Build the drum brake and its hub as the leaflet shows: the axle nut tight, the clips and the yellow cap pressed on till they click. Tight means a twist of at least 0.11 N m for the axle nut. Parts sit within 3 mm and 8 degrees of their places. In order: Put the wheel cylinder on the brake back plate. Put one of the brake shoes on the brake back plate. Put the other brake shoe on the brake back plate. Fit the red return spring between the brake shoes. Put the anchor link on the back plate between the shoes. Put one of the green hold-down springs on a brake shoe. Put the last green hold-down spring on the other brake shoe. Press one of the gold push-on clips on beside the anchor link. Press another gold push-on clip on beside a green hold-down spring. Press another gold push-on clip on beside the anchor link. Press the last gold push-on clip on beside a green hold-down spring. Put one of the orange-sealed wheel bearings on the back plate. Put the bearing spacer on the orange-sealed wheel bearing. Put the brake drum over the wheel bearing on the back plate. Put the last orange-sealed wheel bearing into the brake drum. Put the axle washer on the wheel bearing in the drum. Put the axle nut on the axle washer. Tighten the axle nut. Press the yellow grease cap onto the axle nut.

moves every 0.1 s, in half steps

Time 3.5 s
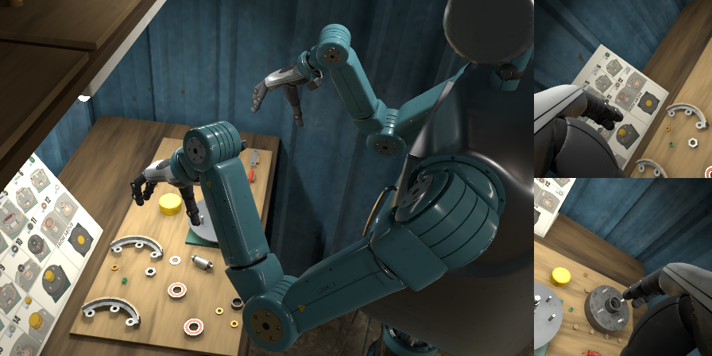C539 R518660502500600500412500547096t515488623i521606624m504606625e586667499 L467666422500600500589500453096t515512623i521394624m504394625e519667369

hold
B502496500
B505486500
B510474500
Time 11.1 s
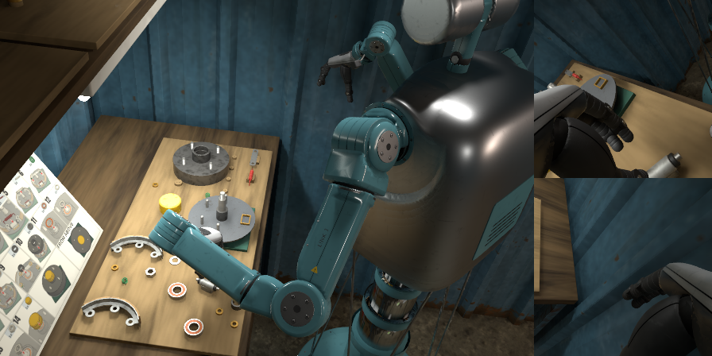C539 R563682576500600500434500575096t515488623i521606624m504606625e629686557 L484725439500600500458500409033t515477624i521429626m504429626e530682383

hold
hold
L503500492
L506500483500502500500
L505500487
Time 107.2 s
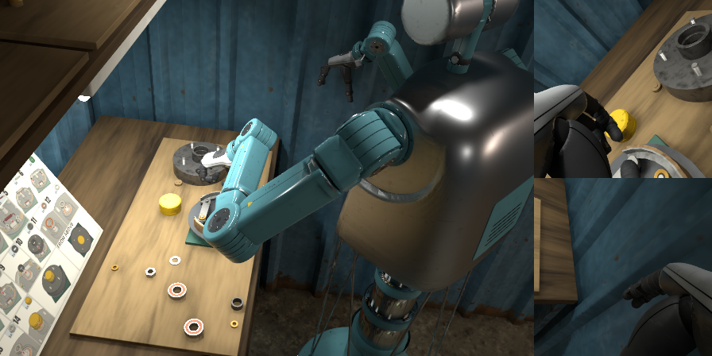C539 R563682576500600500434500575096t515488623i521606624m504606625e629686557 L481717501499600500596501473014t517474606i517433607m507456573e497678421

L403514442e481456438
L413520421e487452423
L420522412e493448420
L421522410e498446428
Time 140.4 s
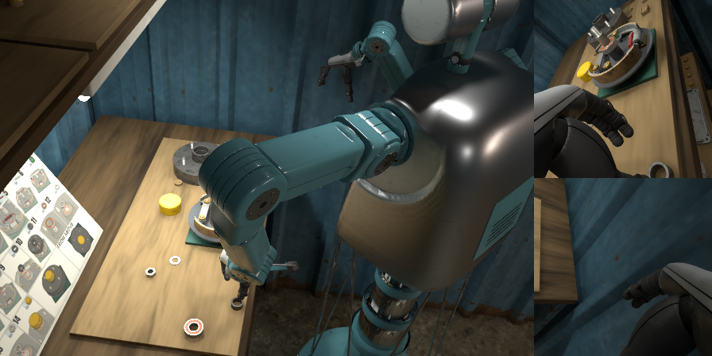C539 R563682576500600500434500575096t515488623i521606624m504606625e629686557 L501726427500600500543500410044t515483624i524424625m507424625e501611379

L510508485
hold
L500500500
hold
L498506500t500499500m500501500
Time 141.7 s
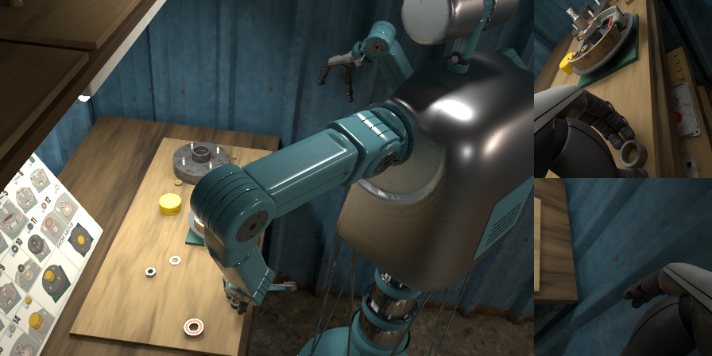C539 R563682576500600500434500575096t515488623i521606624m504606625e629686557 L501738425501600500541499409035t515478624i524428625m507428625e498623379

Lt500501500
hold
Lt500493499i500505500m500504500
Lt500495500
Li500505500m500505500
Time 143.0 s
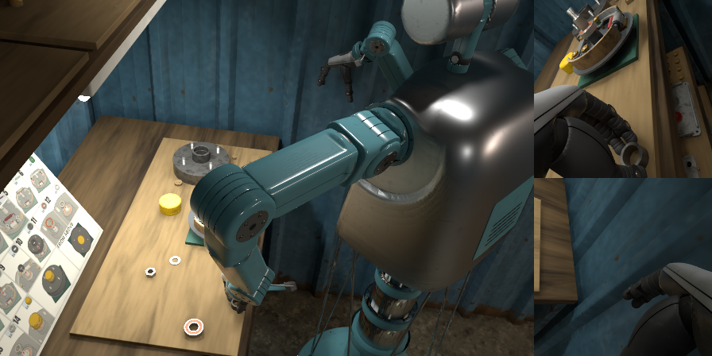C539 R563682576500600500434500575096t515488623i521606624m504606625e629686557 L501738425501600499541499409022t515472624i524435626m507436625e498623379

Lt501494499i500504499
Lm500503499
Lt501493499
hold
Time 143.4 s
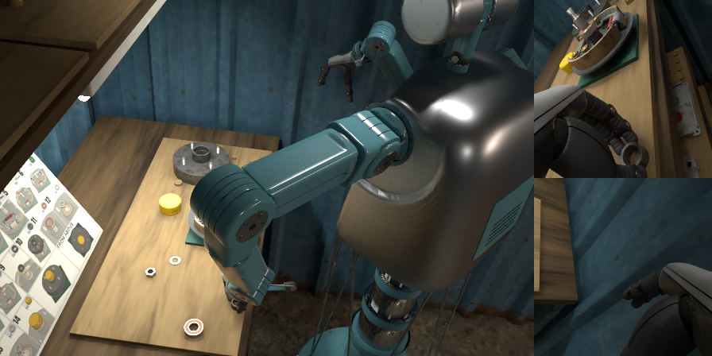C539 R563682576500600500434500575096t515488623i521606624m504606625e629686557 L501738425501600499541499409022t515473625i524435626m507436625e498623379

L500492500i499505499
L500474500
L497448508t501492498
L495420525
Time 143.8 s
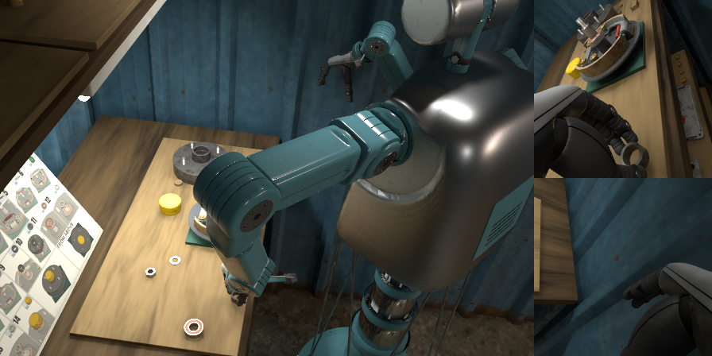C539 R563682576500600500434500575096t515488623i521606624m504606625e629686557 L501730427500600499541499409021t515472624i524436626m507436625e500617379

L489412548
L484424576e498446522
L479444597t501491498e476472539
L476458607500500500500i499506498
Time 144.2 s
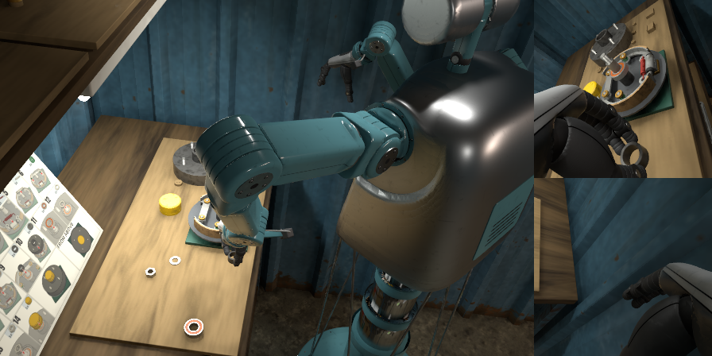C539 R563682576500600500434500575096t515488623i521606624m504606625e629686557 L497715443500600499540499409021t515472624i524435626m507436625e500605383

L476464609
L478466607
L478466605
L475466603
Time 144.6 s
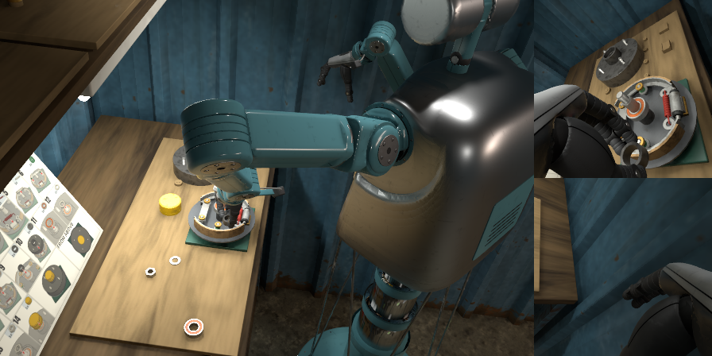C539 R563682576500600500434500575096t515488623i521606624m504606625e629686558 L493708466500600498541498409021t515472624i524436626m507436625e491605395

L477468603
L477472601
L480478593
L487498564
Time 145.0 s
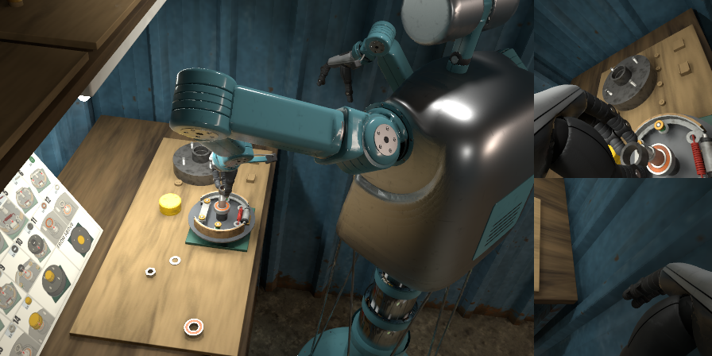C539 R563682576500600500434500575096t515488623i521606624m504606625e629686558 L489703486500600498541498409021t515472624i524436626m507436625e485603413

L494518533
L497518510
hold
hold
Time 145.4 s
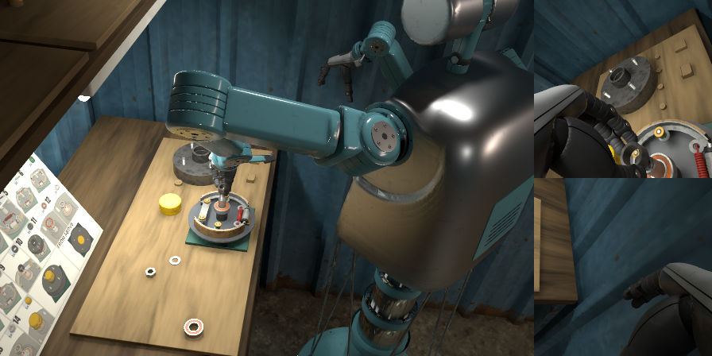C539 R563682576500600500434500575096t515488623i521606624m504606625e629686558 L488706488500600499541499409021t515472624i524436626m507436625e483606417

hold
L496508498504500498500
L494520499504500496500
L494532499
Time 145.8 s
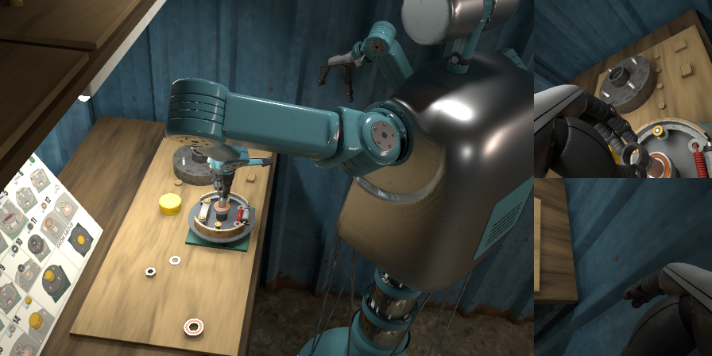C539 R563682576500600500434500575096t515488623i521606624m504606625e629686558 L487709488502600501541500409021t515472624i524436626m507436625e482609416

L498538500502500500500
L500538500
L500534498
L500526500
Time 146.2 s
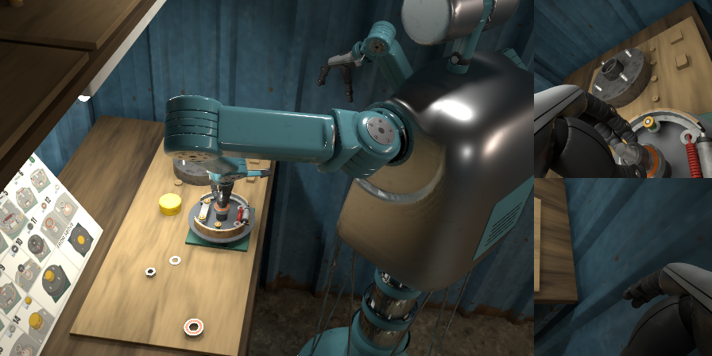C539 R563682576500600500434500575096t515488623i521606624m504606625e629686558 L487717488502600501541500409021t515472624i524436626m507436625e481616416

L500518500
hold
hold
L500500500
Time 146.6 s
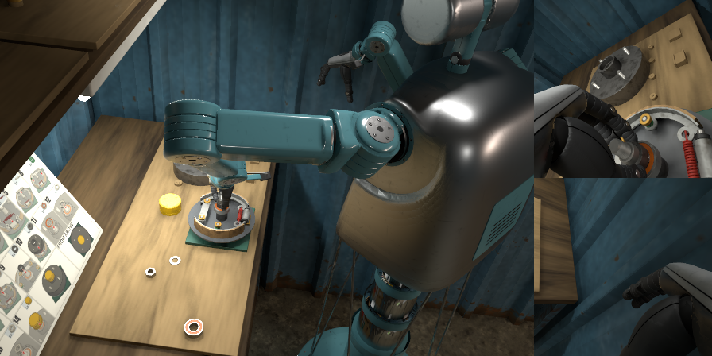C539 R563682576500600500434500575096t515488623i521606624m504606625e629686558 L487718488502600501541500409021t515472624i524436626m507436625e480618416

hold
Lt501493498i499504499
Lt500498500i500501500m500501500
Lt500501500i500499500m500499500
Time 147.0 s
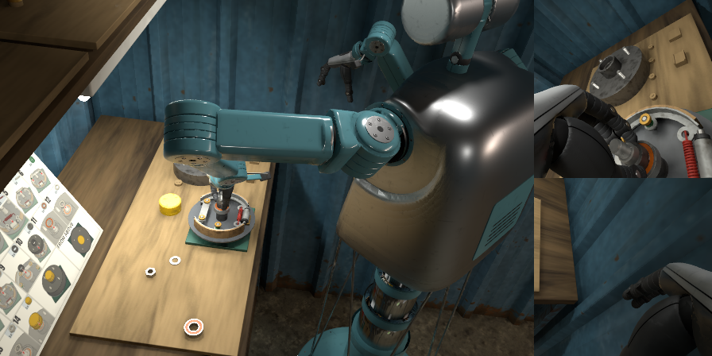C539 R563682576500600500434500575096t515488623i521606624m504606625e629686558 L487718488502600501541501409023t515473625i524435626m507436625e480618416

Lt500501500i500499500m500498500
Lt500502500i500498500m500498500
Lt500502500i500498500m500497500
Lt500503500i500497500m500497500
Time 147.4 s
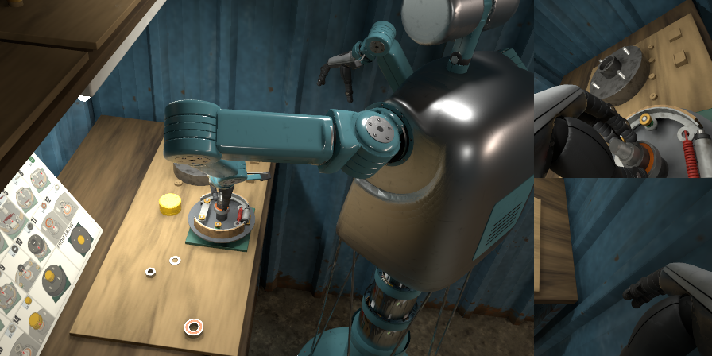C539 R563682576500600500434500575096t515488623i521606624m504606625e629686558 L487718488502600501541501409027t515475625i524433626m507433625e480618416

Lt500502500i500497500m500497500
hold
hold
L500498500t501500500m500499500
L500482500
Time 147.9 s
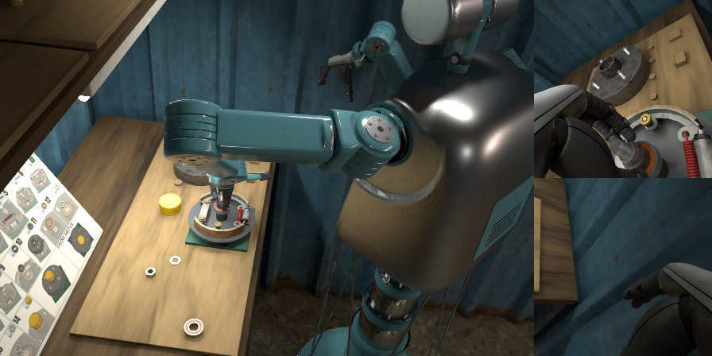C539 R563682576500600500434500575096t515488623i521606624m504606625e629686558 L487718488502600501541500409031t515477625i524430626m507430625e480618416

L500460500
L500434498e515438492
L497420490498498500500
L490428463498492502500
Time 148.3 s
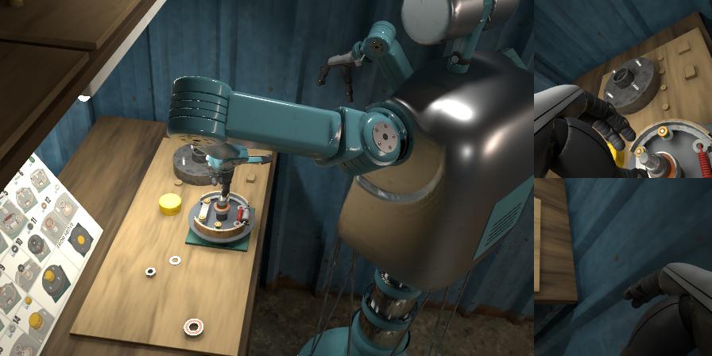C539 R563682576500600500434500575096t515488623i521606624m504606625e629686557 L487703486501600501542501409031t515477625i524430626m507430625e483607414

L483446440498488502500
L483466440498488502500
L487482455498490502500
L493492477
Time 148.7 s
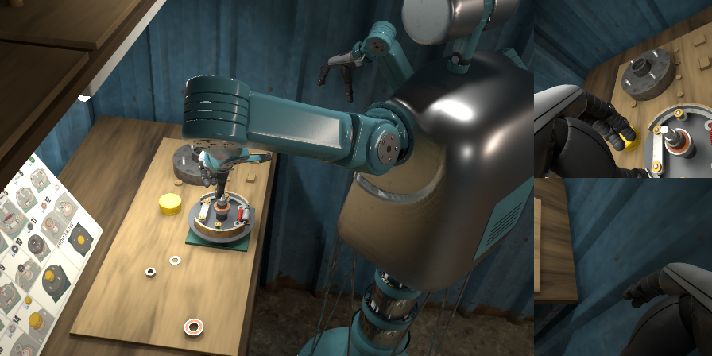C539 R563682576500600500434500575096t515488623i521606624m504606625e629686557 L484697475500600501549501413031t515477625i524430626m507430625e490599402

hold
hold
hold
Lt504498500i500496500m500499500
Lt527486498i501482500m500487503
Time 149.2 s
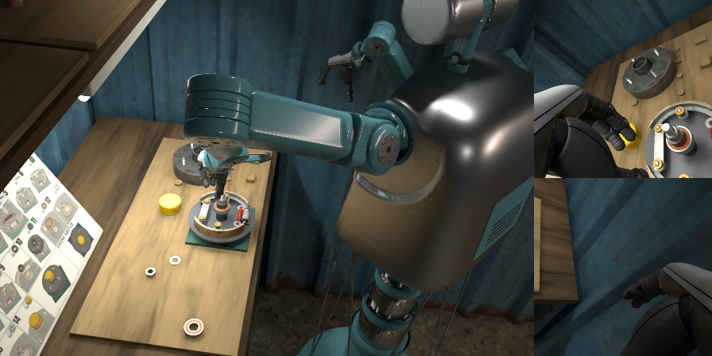C539 R563682576500600500434500575096t515488623i521606624m504606625e629686557 L483697475500600501549501413032t516476625i524429626m507430625e491598401

Lt547466486i502455492m500459502
Lt546448469i502439478m499441492
Lt520440457i501452476m498436475
Lt494451462i500476483
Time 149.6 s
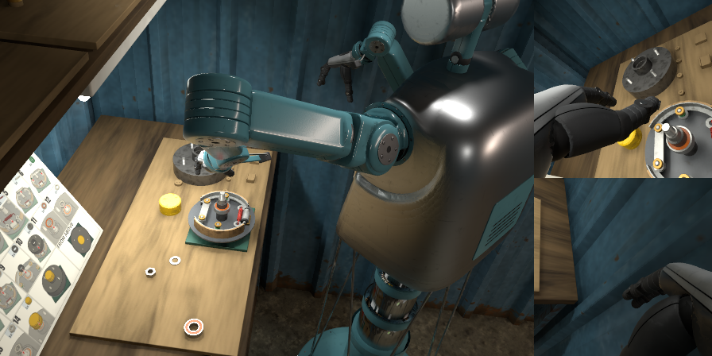C539 R563682576500600500434500575096t515488623i521606624m504606625e629686557 L483697475500600501549501413044t569436604i527374613m506379624e491598401

Lt487472478i500492492
Li500494494m499493493
Lt494496498i500495495
Lt496498500
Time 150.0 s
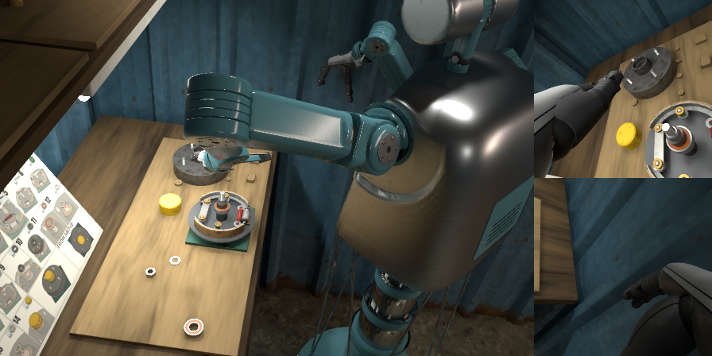C539 R563682576500600500434500575096t515488623i521606624m504606625e629686557 L483697475500600501549501413030t558397574i527357598m504347602e491598401

L496500502502498500500t497499501i500498498
L493498507504496502500t499500500i500499498
L487496513506494503500e498532478
L484494516509492505500e498550466
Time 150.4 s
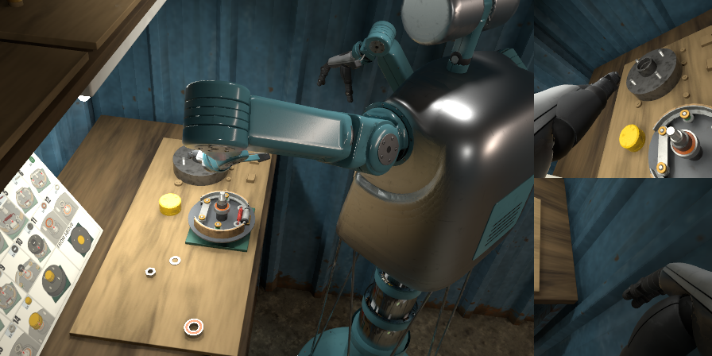C539 R563682576500600500434500575096t515488623i521606624m504606625e629686558 L482696477499600503551504414029t555396575i526357598m504347602e491601399

L480492516511488505500i500499498e500564460
L478490517511486505500e501576458
L480492516508486503500e503588459
L481496514508486501500e508598463
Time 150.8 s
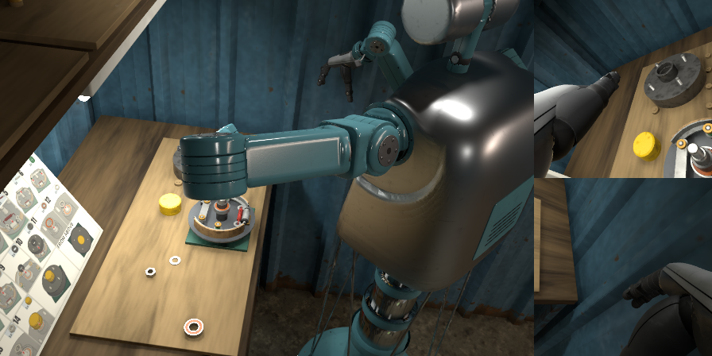C539 R563682576500600500434500575096t515488623i521606624m504606625e629686557 L477694480495599510559511420029t555396574i526359600m504347602e491617390

L485498510506486497500e515606468
L491500507505486493500e519608474
L497502506505490489500e523606485
L502504504503494488500e526602495
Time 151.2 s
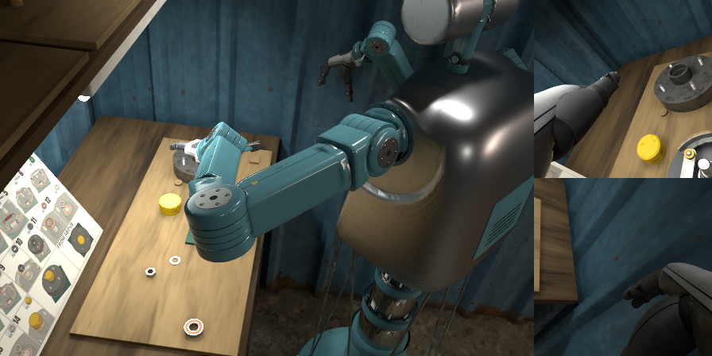C539 R563681576500600500434500575096t515488623i521606624m504606625e629686557 L475694482499599514567511426029t555396574i526359600m504347602e495639385

L508506503501496488500e526594501
L515506504503498488500e527584507
L515506504503500488500e525572509
L514506502501502488500e521556510
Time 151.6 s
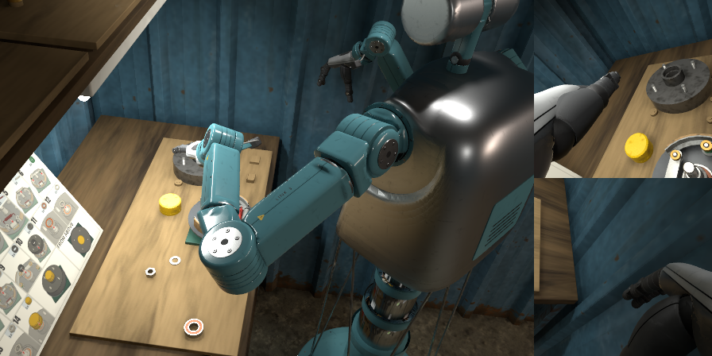C539 R563682576500600500434500575096t515488623i521606624m504606625e629686558 L478696483508598515569506427029t555396574i526359600m504347602e500657386

L510504503501502492500e515540510
L506502503502502496500e511524507
hold
L502500500
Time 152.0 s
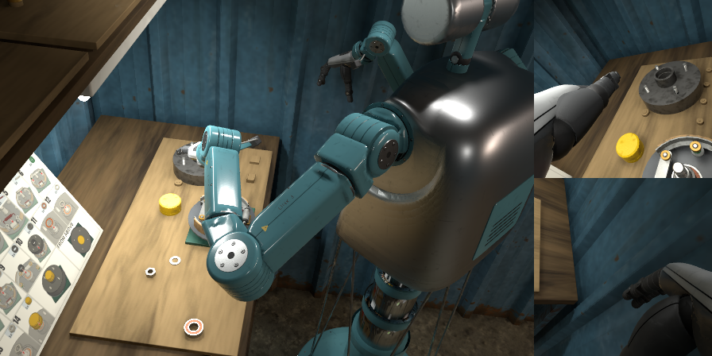C539 R563681576500600500434500575096t515488623i521606624m504606625e629685557 L480696484512598516568503427029t555396574i526359600m504347602e503663387

hold
hold
hold
Rt511507502i500505498m500502500
Rt543533499i502515493m500510498
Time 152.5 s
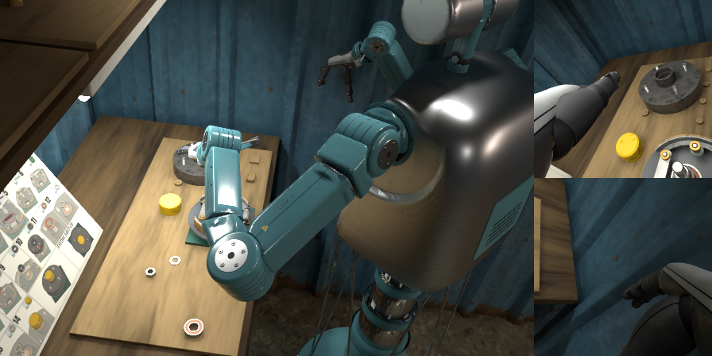C539 R563682576500600500434500575096t518489624i521607624m504607625e629686557 L480696484512598516568503427029t555396574i526359600m504347602e503663387

Rt559563483i504530481m500524494
Rt543584463i505528479m500538483
Rt499585453i504523479m500534480
Rt483554468m500516488
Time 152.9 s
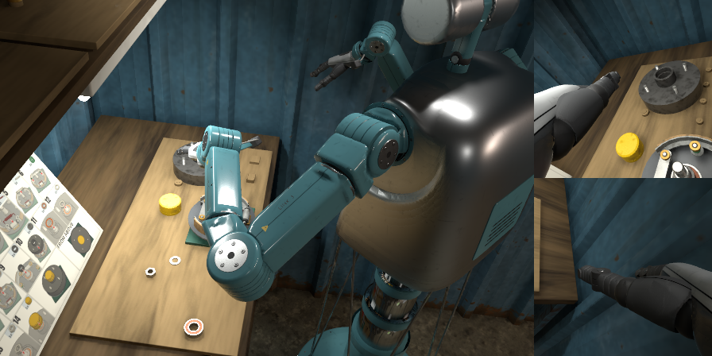C539 R563682576500600500434500575050t579577590i526638604m504646610e629686557 L480696484512598516568503427029t555396574i526359600m504347602e503663387

Rt480525486i501505494m500508492
Rt489507497
R500498500t493504499i500500499
R498482500i500500499e515466543 L497500506502494496500
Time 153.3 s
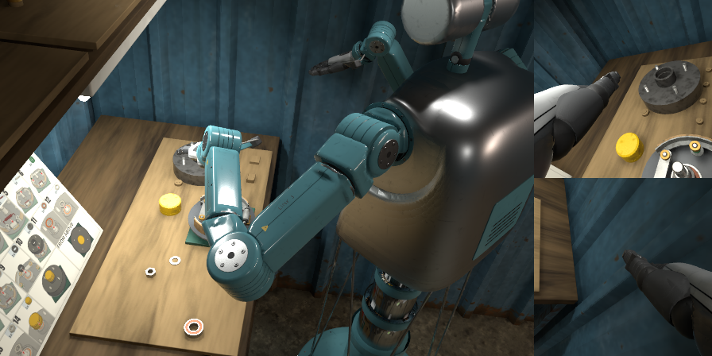C539 R563681576500600500434500575029t557602576i527641601m504653602e629685558 L480696484512598516568503427029t555396574i526359600m504347602e503663387

R496460498i500500499e523432576 L494502515505488489500
R485432496493508507500t499501499i500500499e505410580 L489504525510482485500
R464412488486516518500t501500499i500504495e481404567 L485506532514474480500
R433432477475526529500e468426542 L480506538515468472500
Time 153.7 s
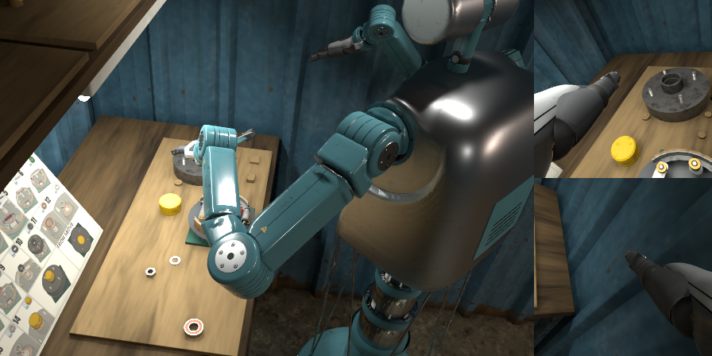C539 R559668574494600496438499579027t556604575i526638603m504653602e630668573 L478697489520595524577500436029t555396574i526359600m504347602e503668392

R408472468462536538500t500500499e468460516 L477508547516464466500
R393502464453540544500e463496492 L476508553516462462500
R389516464449542544500e454528469 L476508553514462460500
R387522462444540540500 L476510553513462456500
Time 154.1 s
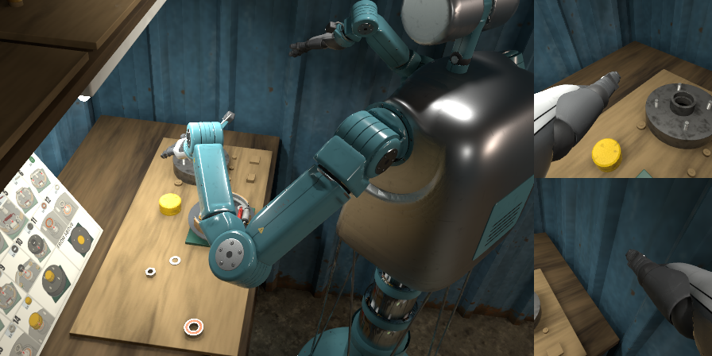C539 R536666566462588472461512591028t555604574i526640601m504653602e621665572 L474698500536583542589482459029t555396574i526359600m504347602e502677404

R385526461442536539500i501503496 L476510553511464454500
R385528461438534537500e456534449 L476510555509468453500
R387530460435530533500e469510471 L476510555509470451500
R389534460433526532500e469508473 L476510555507470451500
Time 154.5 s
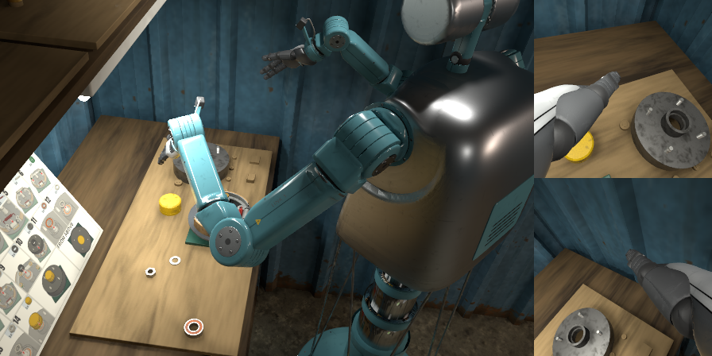C539 R511670557433557452476545586028t556604574i527640601m504653602e610671562 L469699513551564558585452478029t555396574i526359600m504347602e501682420

R391544462433520530500e462524452 L476512555504472449500
R408570468444514524500i500503496e471540437 L476512555504476449500
R433600477460510517500e485544437 L478512553504480449500
R464620488477506511500e501542452 L483510546503484453500
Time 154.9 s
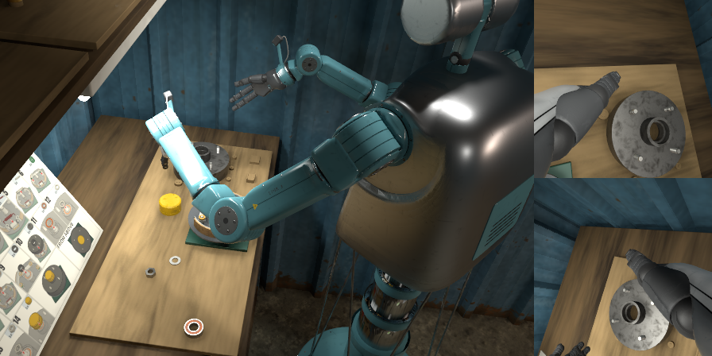C539 R491683550421523443474572564028t556604574i527640601m504653602e604677552 L465701525560540569563423490029t555396574i526358600m504347602e500681436

R487626495e510536463 L485506542501488460500
R500606498e511528473 L487506532500492468500
R502576498500502500500e506518481 L491506523499494476500
R502542500 L493504513499496488500
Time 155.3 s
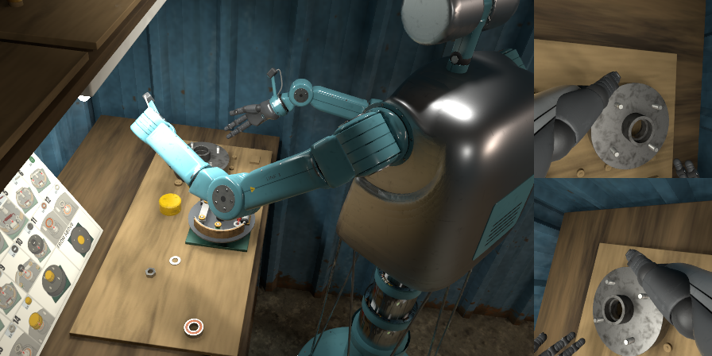C539 R489704549420518443473574561028t556604574i526640601m504653602e605683546 L462702532564524573542409493029t555396574i526358600m504347602e497676447

R500518500 L496500504500498496500
R500504500 L500500500
hold
hold
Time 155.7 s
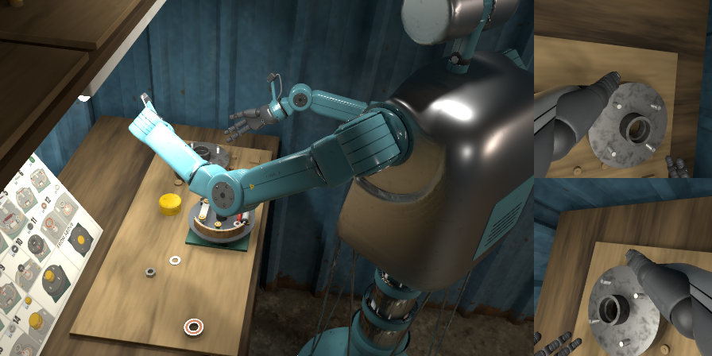C539 R489706549420518443474574561028t556604574i526640601m504653602e605683545 L462702533564522574540409493029t555396574i526358600m504347602e497676448

R500512500 L500512500
R500526498 L502526502
R497546494 L504544502
R495558494e496498498 L504558502500500502500
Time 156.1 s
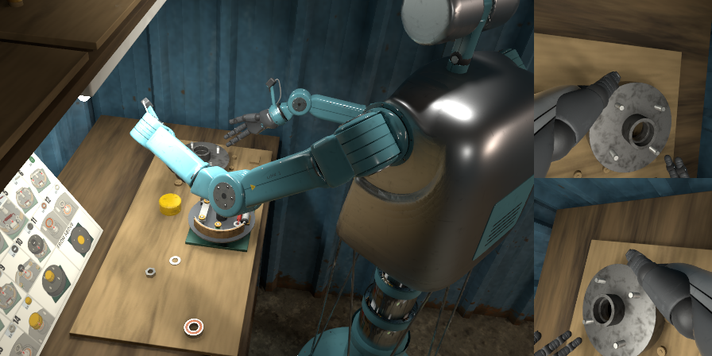C539 R489711549420518443474574561028t556604574i526640601m504653602e605684544 L463707533564522574540409493029t555396574i526358599m504347602e498677448

R493548489e490492503 L509550507
R488528487e486488502 L513530513
R482512482e482486498 L518512518
R478504480e478484498 L524508519
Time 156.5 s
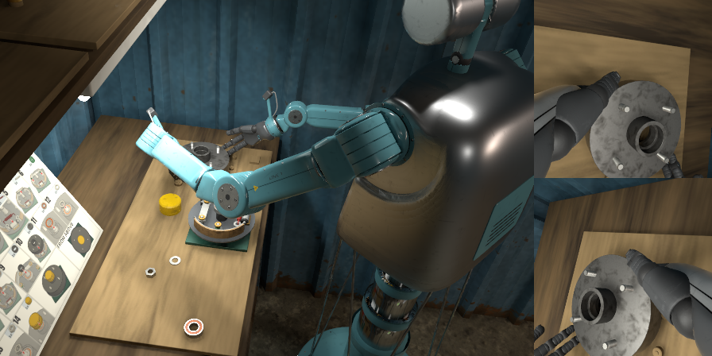C539 R487718546419519444474574562029t556604574i527642599m504654601e602682544 L465714535563524574542409494030t555396574i526358599m505346601e500678450

R473502475i500502497e475482497 L527508527
R470498469m501498502e471480493 L527506529i500500499
R470498463i500496504m501496504e471480489 L534504530i501501501m498503504
R467498461i501496504e470482487 L534506532i501505505m498504505
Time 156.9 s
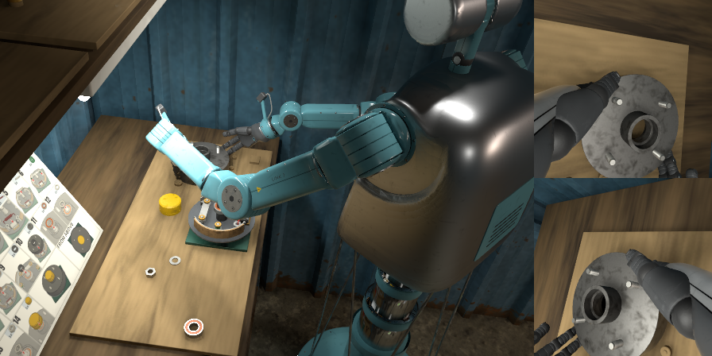C539 R483719544418523448479573565034t556604574i526648592m504659595e598678544 L468714538560528575545411497035t555396574i526352592m506341595e502680450

R474498463i501495505m501495506 L532506531i501505505m497505506
Ri501494506m501493509 Li501506507
Ri500491510m500491513 Li501508509m496508511
R485498474i500489512m499489515 Li501509510m496510513
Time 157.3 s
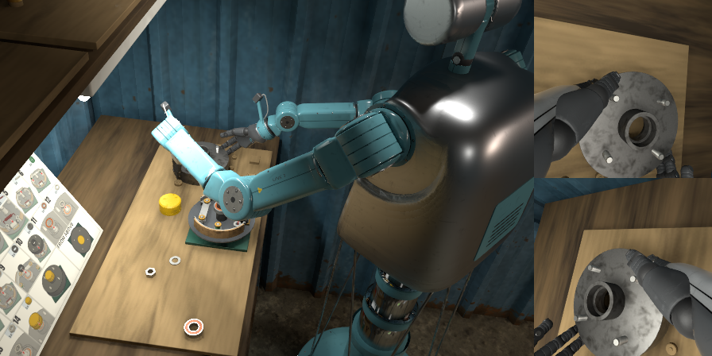C539 R481719543418524448481573565039t556604574i528652584m506663588e596677543 L469714540559531575547412500037t555396574i526350588m506339591e503681450

Ri500490512m498487518 Li501510511m496511514
Ri500489514m498485521 Li502511512m496512515
Ri499487516m498484522 Li502512512m496513516
R490490479i499486518m498482524 L522496520i502510511m496514517
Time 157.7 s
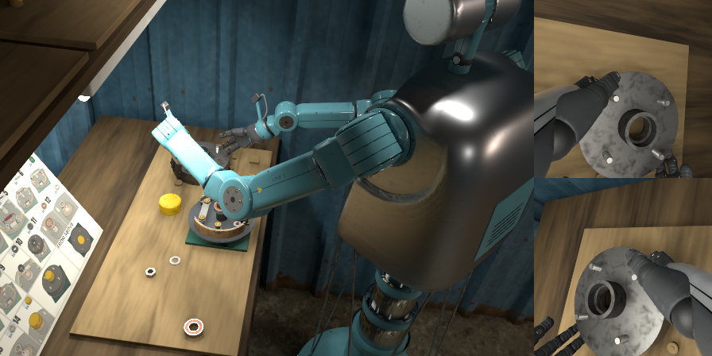C539 R481719543418525448481573565039t556604574i528652583m506664587e595676543 L469714540559531575547412500037t555396574i527351588m506339592e503681450

R490478479i499485519m497481524e503498510 L522486520i502512513m495515518
R489454477i499485519m497479525e505488524 L522462520i502512514m495516519
R489428471i501484519m499478525e506476538 L524436519i502514515m496518520
R490400463i502485518m502476525e505466544 L524408517i503514516m498519522
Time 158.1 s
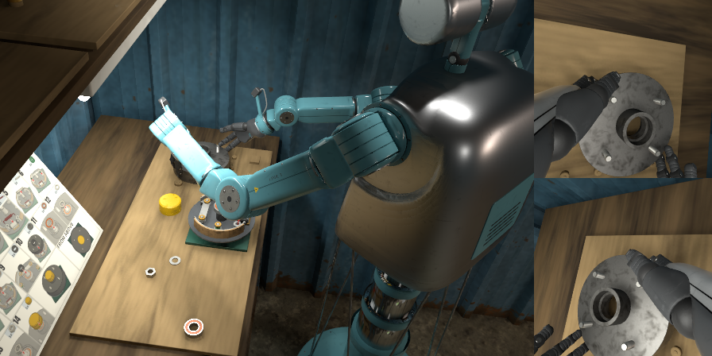C539 R480713544417525450482573566033t556604574i526641598m499662589e597674548 L469709540560529574545410499034t555396574i527356594m499338590e502680450

R495394458i500494507m503474528e504468538 L523400509i500508509m501521524
R499398456i500504497m504479521e505476528 L517404490i498497499m503512513
R512416466i500506494m502504496e511486525 L508412467506502495500i498495496m504495495
R521424451498494502500i500506494m502511491 L514428446m503492492
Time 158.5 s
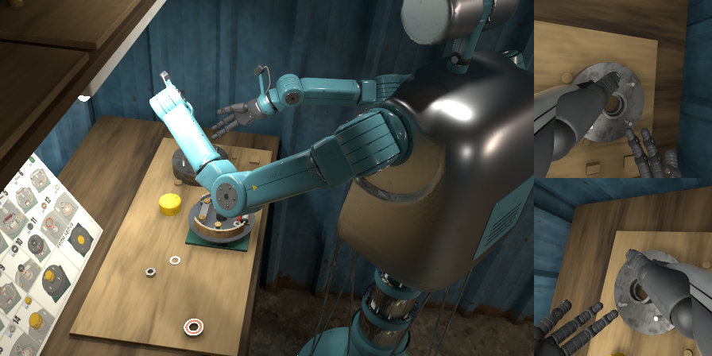C539 R481693536419520444475574562021t556604574i527639601m504640615e598669554 L473688538563524574542409494024t555397574i527360600m502355611e499678449

R527440433i500504496m501511490 L524442429502500498500i500497497m502492491
R531462418498496502500m500508492 L529462414502498498500m501495495
R532480410498496502500e505520487 L529480404i500498498
R534494408500494500500 L531494402500498500500
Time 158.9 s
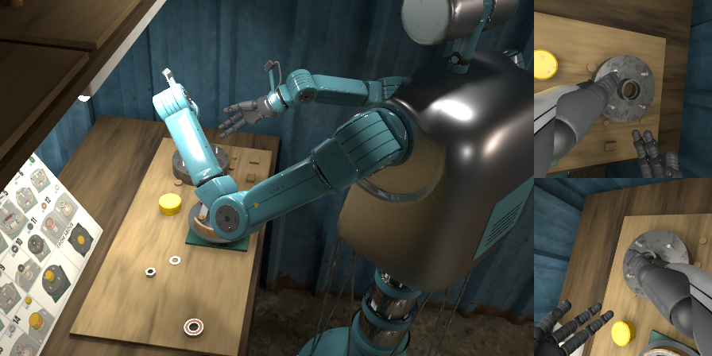C539 R487683520421519442473574561029t555604574i527643597m505652603e599671554 L478679521561523576541409494030t555396574i527357597m504347602e500682435

R534498408 L533498402500498500500e519512397
R534500408500496500500 L533500402500498498500e520504393
R534500406e490506481 L533500400500498498500
R534502408500496500500e486498483 L533502402
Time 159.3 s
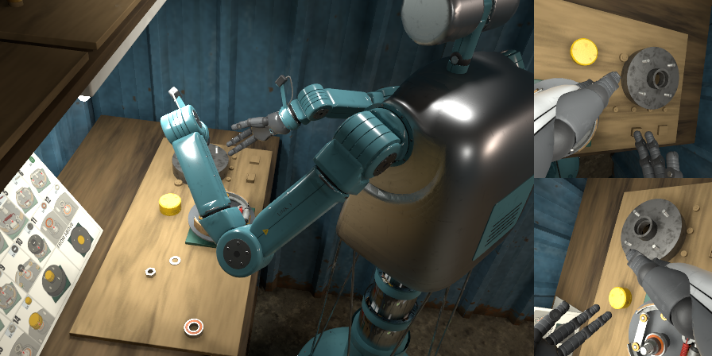C539 R494683500422519440472574561029t555604574i527643597m504653602e598675548 L485679500559523577541409496030t555396574i527357597m505347602e506684413

R532500412e489508471 L532502406500498500500e542494405
R529512422500496500500e494520464 L527510418e543490413
R523522439500496500500e501522470 L521522435
R514536464e510522479 L512536460
